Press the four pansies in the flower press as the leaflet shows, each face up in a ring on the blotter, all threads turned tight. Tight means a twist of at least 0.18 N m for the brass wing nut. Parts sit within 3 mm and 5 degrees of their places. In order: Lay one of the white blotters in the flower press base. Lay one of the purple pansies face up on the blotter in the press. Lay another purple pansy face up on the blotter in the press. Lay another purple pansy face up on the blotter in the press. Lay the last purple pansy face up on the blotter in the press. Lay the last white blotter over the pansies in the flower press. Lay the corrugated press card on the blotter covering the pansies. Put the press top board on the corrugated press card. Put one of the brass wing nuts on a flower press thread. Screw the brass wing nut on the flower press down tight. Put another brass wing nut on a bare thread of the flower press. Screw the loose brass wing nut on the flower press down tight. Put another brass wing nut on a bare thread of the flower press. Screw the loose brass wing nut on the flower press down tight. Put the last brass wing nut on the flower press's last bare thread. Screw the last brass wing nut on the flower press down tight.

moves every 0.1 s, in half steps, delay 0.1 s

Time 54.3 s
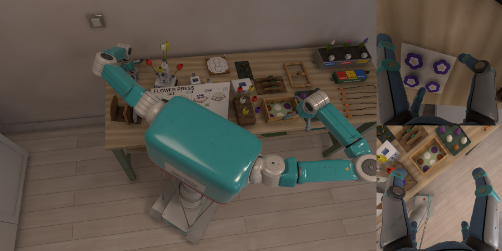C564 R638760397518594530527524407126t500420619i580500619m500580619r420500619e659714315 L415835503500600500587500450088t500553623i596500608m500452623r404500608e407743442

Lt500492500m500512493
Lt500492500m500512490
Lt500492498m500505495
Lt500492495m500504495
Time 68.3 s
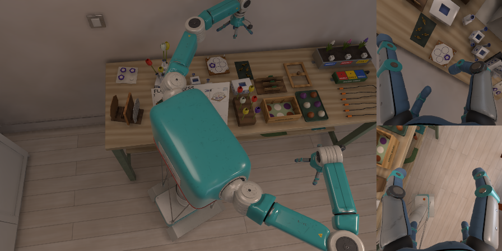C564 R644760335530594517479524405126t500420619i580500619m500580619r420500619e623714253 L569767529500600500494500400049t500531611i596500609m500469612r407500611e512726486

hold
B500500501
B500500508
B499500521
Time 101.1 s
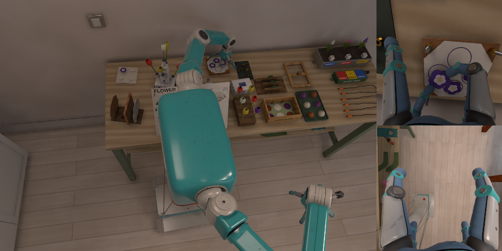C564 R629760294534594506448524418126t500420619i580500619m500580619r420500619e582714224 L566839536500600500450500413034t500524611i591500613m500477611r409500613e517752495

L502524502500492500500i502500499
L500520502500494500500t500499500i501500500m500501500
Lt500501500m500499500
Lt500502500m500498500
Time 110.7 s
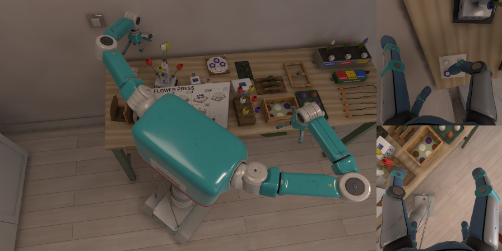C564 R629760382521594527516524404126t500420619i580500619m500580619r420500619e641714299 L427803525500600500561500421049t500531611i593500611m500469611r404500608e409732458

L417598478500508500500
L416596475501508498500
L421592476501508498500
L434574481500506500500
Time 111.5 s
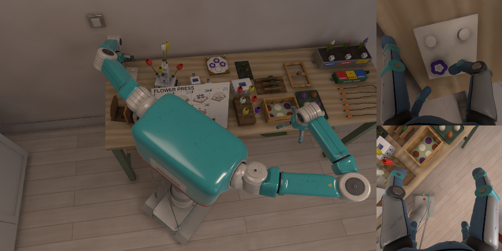C564 R629760382521594527516524404126t500420619i580500619m500580619r420500619e641714299 L400835518501600500554499416049t500531611i593500611m500469611r404500608e405748454

hold
hold
hold
L500496500
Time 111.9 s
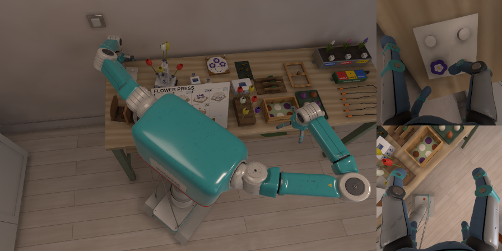C564 R629760382521594527516524404126t500420619i580500619m500580619r420500619e641714299 L400835518501600500554500416049t500531611i593500611m500469611r404500608e405748454

hold
L500496500
hold
hold
L503524499501502503500
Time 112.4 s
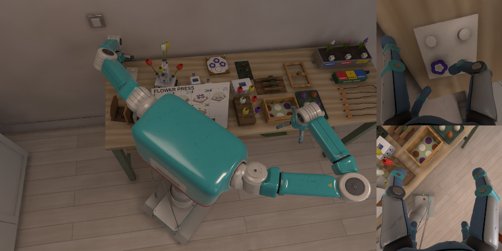C564 R629760382521594527516524404126t500420619i580500619m500580619r420500619e641714299 L401834518501600500554499416049t500531611i593500611m500469611r404500608e405748454

L506548499
L504548498
L501534498t500497500i503500497m500505500
L499518497t500496500
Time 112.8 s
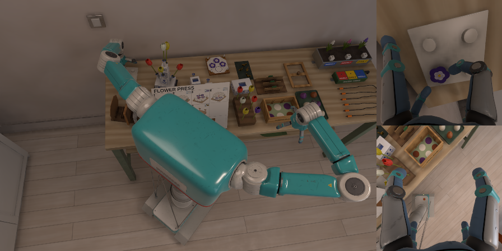C564 R629760382521594527516524404126t500420619i580500619m500580619r420500619e641714299 L401842518499600500553500415049t500531611i593500611m500469611r404500608e408754455

Lm500505500
Lm500505500
L500498500t500494500m500505500
Lm500505500
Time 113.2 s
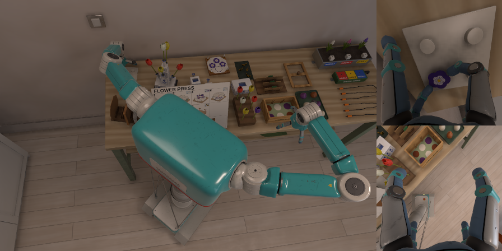C564 R629760382521594527516524404126t500420619i580500619m500580619r420500619e641714299 L401845518499600500553500415039t500527611i593500611m500474611r404500608e409756455

Lm500505500
Lt500500499i503500498m500503498r501500501
Li501500499r503500502
hold
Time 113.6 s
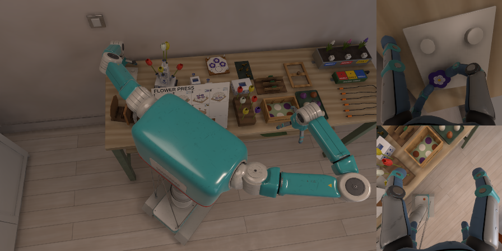C564 R629760382521594527516524404126t500420619i580500619m500580619r420500619e641714299 L401845518499600500553500415034t500524612i593500611m500477612r404500609e410756455

Li499500501m500501499r503500502
Li497500502m500501500r503500503
hold
L500496500
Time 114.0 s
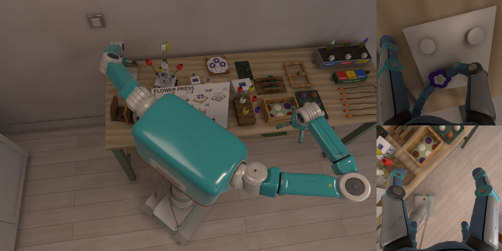C564 R629760382521594527516524404126t500420619i580500619m500580619r420500619e641714299 L401845518499600500553500415034t500525611i592500612m500477611r407500612e410756455

L500490500i499500501m500502500r500500499
L500480500
L503460499t500498499
L511438502
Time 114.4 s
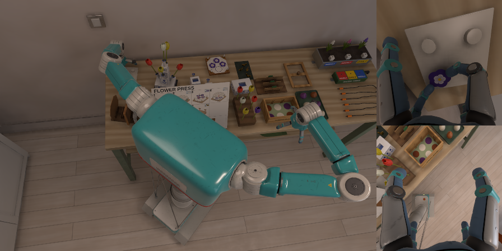C564 R629760382521594527516524404126t500420619i580500619m500580619r420500619e641714299 L402842518499600500553500415034t500524611i591500613m500478611r410500614e408752455

L535418508500498500500m500502499
L560406514500494500500t500499500m500502499
L571402519500492500500t500496501i506500495m500504500r492500494
L574402519500492500500m500504501
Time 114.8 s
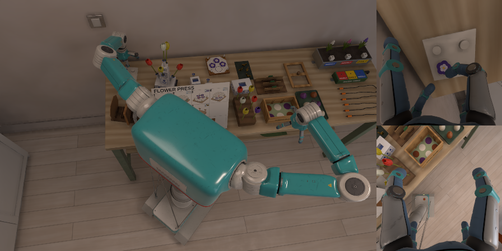C564 R629760382521594527516524404126t500420619i580500619m500580619r420500619e641714299 L411824520499600500556501417029t500522610i590500613m500480610r411500615e406739455

L574404519501492498500t500496501m500504501
L574404519499492497500t500496500m500505500
L566414516498492499500t500496500m500505500
L537452509t500496500m500505500
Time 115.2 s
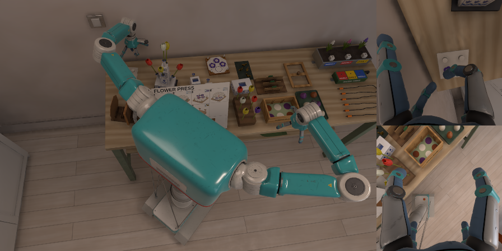C564 R629760382521594527516524404126t500420619i580500619m500580619r420500619e641714299 L427803524500600500561500421019t500517611i596500609m500485611r406500610e409732457

Lt500496500m500505500
Lt500496500m500505500
L498498499t500495500m500505500
Lt500495500m500505500
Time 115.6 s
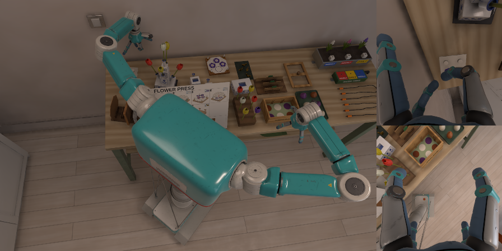C564 R629760382521594527516524404126t500420619i580500619m500580619r420500619e641714299 L430800525500600500562500421010t500513611i596500609m500490611r405500610e409732457

Lt500495500m500505500
Lm500503500r498500498
L487514494t500509500m500489500
L467538488500502500500t500518501m500479500
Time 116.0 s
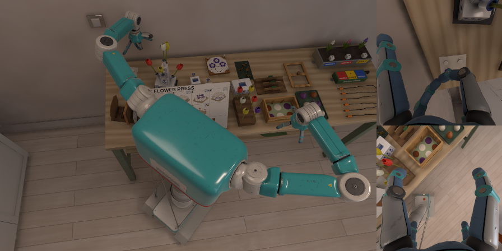C564 R629760382521594527516524404126t500420619i580500619m500580619r420500619e641714299 L430800525500600500562500421000t500507611i596500609m500495612r405500610e409732457

L447564483500506500500t500522501m500476500
L432584480500508500500
L424596478500508500500t500508499
L422598477501510498500t500503500
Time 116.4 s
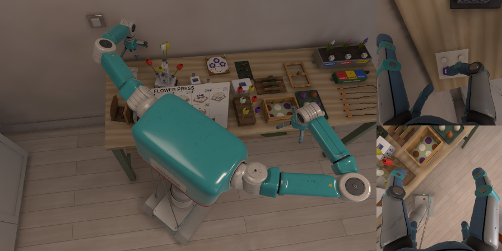C564 R629760382521594527516524404126t500420619i580500619m500580619r420500619e641714299 L420813522500600500559500419042t500528612i596500609m500473612r405500610e406736456

L433584479501508498500t500501500m500498500
L450562482500506500500
L470536491
L488512497
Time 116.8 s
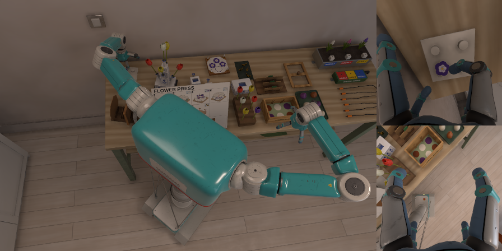C564 R629760382521594527516524404126t500420619i580500619m500580619r420500619e641714299 L405833518500600499554499416049t500531612i596500609m500469612r405500610e405746454

hold
hold
hold
L499508497504512500500
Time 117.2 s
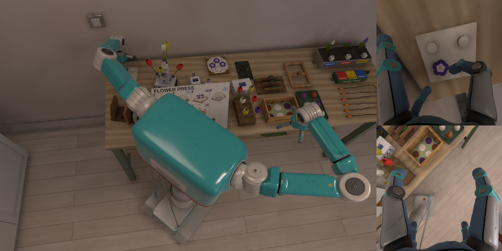C564 R629760382521594527516524404126t500420619i580500619m500580619r420500619e641714299 L404834518500600500554500416049t500531612i596500609m500469612r405500610e405747454

L499520494509526501500
L498526492515544502500
L498524492518558505500
L497524493518554505500
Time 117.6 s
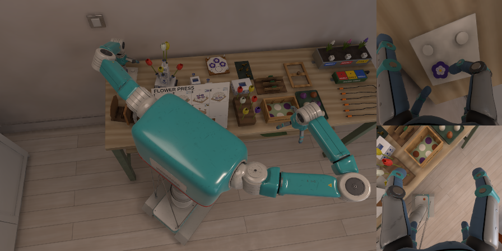C564 R629760382521594527516524404126t500420619i580500619m500580619r420500619e641714299 L404838517499600506536506407049t500531612i596500609m500469612r405500610e403747452

L498524496514540504500
L499524497508522503500
L500520500t500496499m500504499
L499512502t500495499m500505499
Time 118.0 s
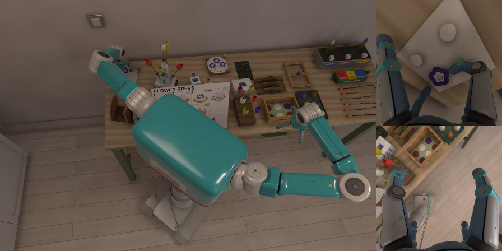C564 R629760382521594527516524404126t500420619i580500619m500580619r420500619e641714299 L404844516500599517506517402049t500531612i596500609m500469612r405500610e401748450

L500502500
Lm500505500
Lt500493500m500505500
Lm500505500
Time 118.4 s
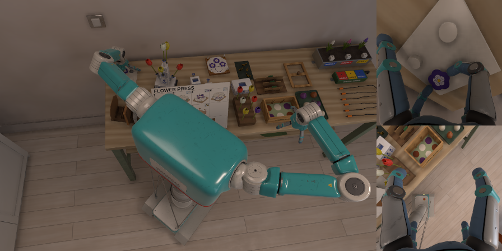C564 R629760382521594527516524404126t500420619i580500619m500580619r420500619e641714299 L404845517499599517506517402040t500527611i596500609m500474611r405500610e401749450

Lm500505500
Lt500501499i499500500m500503499r499500499
Li498500502r501500500
Li496500503r501500501
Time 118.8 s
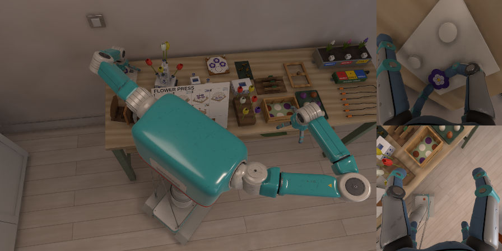C564 R629760382521594527516524404126t500420619i580500619m500580619r420500619e641714299 L404845517499599517506517402034t500524611i595500609m500476612r406500610e401749450

Lt500498499i496500503m500503499
Lm500502499r499500499
Li498500502
hold
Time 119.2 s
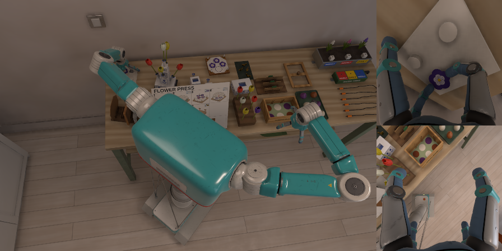C564 R629760382521594527516524404126t500420619i580500619m500580619r420500619e641714299 L404845517499599517506517402034t500524611i591500612m500477611r407500612e401749450

Lr501500501
L498500499i499500500m500503499r502500502
Li501500499
Li501500499r500500499
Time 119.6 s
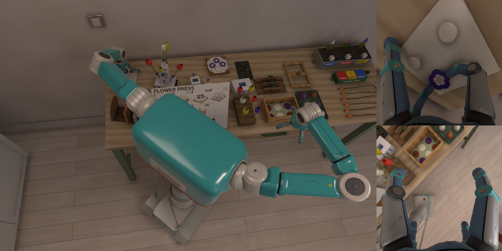C564 R629760382521594527516524404126t500420619i580500619m500580619r420500619e641714299 L404845517499599517506517402034t500524611i590500614m500477611r408500612e401749450

Li499500500r499500499
hold
hold
L498492499
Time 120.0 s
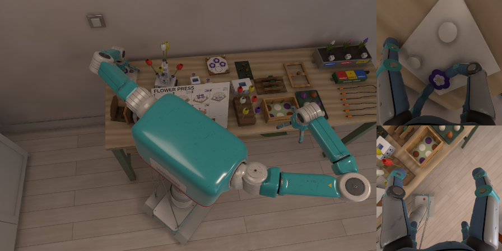C564 R629760382521594527516524404126t500420619i580500619m500580619r420500619e641714299 L404845517499599517506517402034t500524611i589500614m500477611r410500614e401749450

L500480500
L503458502
L510434506
L529412518498496499500
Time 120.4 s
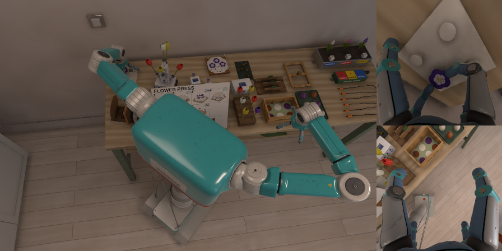C564 R629760382521594527516524404126t500420619i580500619m500580619r420500619e641714299 L404839517499599517506517402033t500523611i589500614m500477611r410500614e399743449

L548398528497488498500
L557392534497478498500
L561392534496468495500
L561394534494462494500
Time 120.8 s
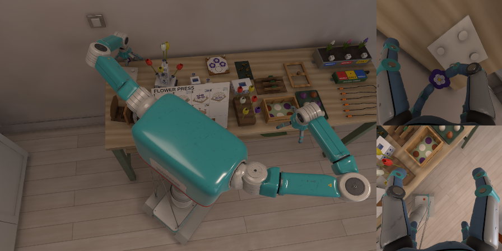C564 R629760382521594527516524404126t500420619i580500619m500580619r420500619e641714299 L413820522499599515515515402033t500523611i589500614m500477611r410500614e401735451

L562396533493462496500
L568398527493462496500
L575400520493460496500
L584406506495460497500
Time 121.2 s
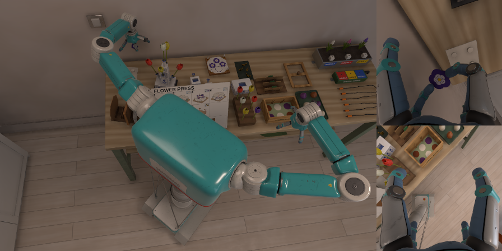C564 R629760382521594527516524404126t500420619i580500619m500580619r420500619e641714299 L427798529500599510543510410033t500523611i589500614m500477611r410500614e406731455

L593414495495462497500
L598422487495462497500
L602430485495460497500
L610440492494460498500
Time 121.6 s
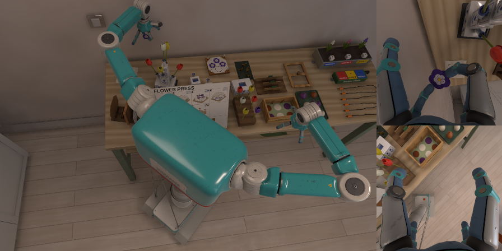C564 R629760382521594527516524404126t500420619i580500619m500580619r420500619e641714299 L447779529500600506568505426033t500523611i589500614m500477611r410500614e415729461

L614450504494460498500
L616462515496460500500
L614474523496462500500
L592484523496472500500
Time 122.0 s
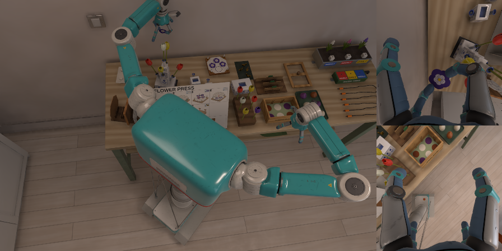C564 R629760382521594527516524404126t500420619i580500619m500580619r420500619e641714299 L475768530500600501588501453033t500523611i589500614m500477611r410500614e439728471

L562490518498482499500
L530494509
hold
hold
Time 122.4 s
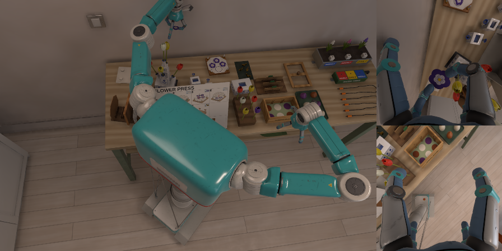C564 R629760382521594527516524404126t500420619i580500619m500580619r420500619e641714299 L487766533500600499593499464033t500523611i589500614m500477611r410500614e451727472

hold
B500500499
B500500492
B500500478
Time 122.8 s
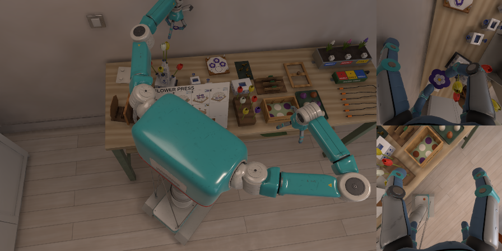C564 R629760382521594527516524404126t500420619i580500619m500580619r420500619e641714298 L487766533500600500593499464033t500523611i589500614m500477611r410500614e451728473

L502498497 B499500462
R499498495 B499499449
R500498496 L504496497 B499497440
R503498499 B499495433
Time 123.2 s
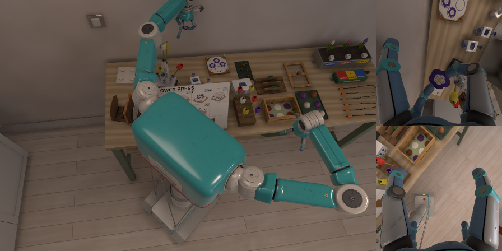C564 R631760370524594525507524403126t500420619i580500619m500580619r420500619e635714286 L504766534501600500589499455033t500523611i589500614m500477611r410500614e462728478

B499494429
B499491430
B499489436
B499486445
